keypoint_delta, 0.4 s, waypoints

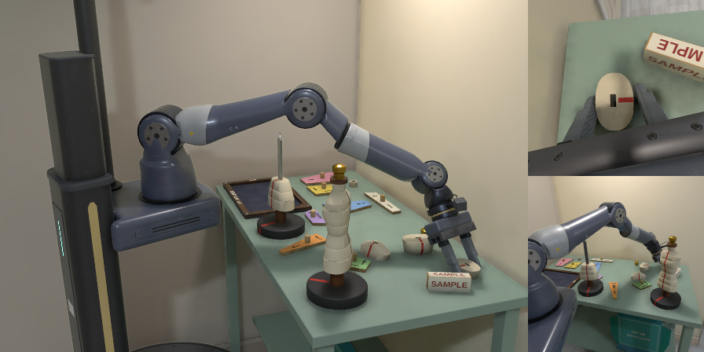R 450 621 1183, 30 82 -49, -85 0 -53, 52. Base. Camera 638, -1 31 95, 100 2 0

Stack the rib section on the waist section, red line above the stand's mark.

R500493501492500494509500505 B500500500
